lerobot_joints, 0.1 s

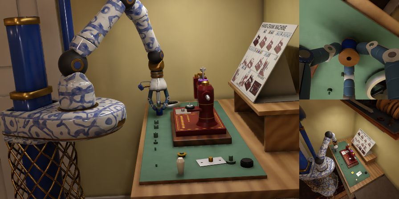R joints -53 39 16 112 -19 31 -30, 227 407 48, 0 0 -100, -38 92 0, 27, tips 0 -22 146, 19 11 146, -18 11 147. Torso joints 519. Base. Camera 888 -1104 482, -41 88 -23, 91 41 -7
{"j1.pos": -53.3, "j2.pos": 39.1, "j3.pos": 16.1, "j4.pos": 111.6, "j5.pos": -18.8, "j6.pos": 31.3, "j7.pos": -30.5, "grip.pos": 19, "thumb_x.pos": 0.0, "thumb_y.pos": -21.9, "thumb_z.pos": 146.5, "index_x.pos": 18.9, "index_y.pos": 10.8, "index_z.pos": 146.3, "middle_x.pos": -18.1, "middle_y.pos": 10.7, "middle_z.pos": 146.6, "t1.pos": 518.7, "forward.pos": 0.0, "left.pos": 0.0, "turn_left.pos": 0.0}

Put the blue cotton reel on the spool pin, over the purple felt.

{"j1.pos": -53.3, "j2.pos": 39.1, "j3.pos": 16.1, "j4.pos": 111.6, "j5.pos": -18.8, "j6.pos": 31.3, "j7.pos": -30.5, "grip.pos": 8, "thumb_x.pos": 0.0, "thumb_y.pos": -15.6, "thumb_z.pos": 144.4, "index_x.pos": 10.9, "index_y.pos": 6.7, "index_z.pos": 143.3, "middle_x.pos": -9.6, "middle_y.pos": 5.6, "middle_z.pos": 142.8, "t1.pos": 518.7, "forward.pos": 0.0, "left.pos": 0.0, "turn_left.pos": 0.0}
